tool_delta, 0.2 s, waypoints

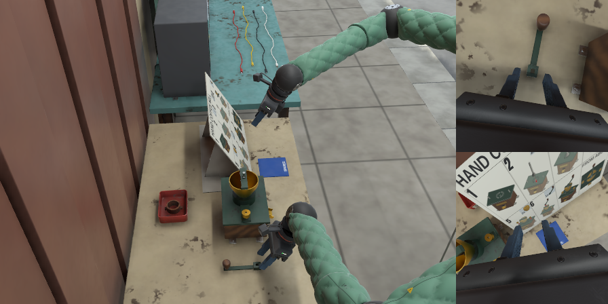R 74 961 1341, -47 87 16, 32 0 95, 36. L 72 1178 906, -51 86 -2, -4 0 100, 42. Camera 1220, -2 64 77, 100 3 0

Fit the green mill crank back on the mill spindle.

R500500500 L500501507
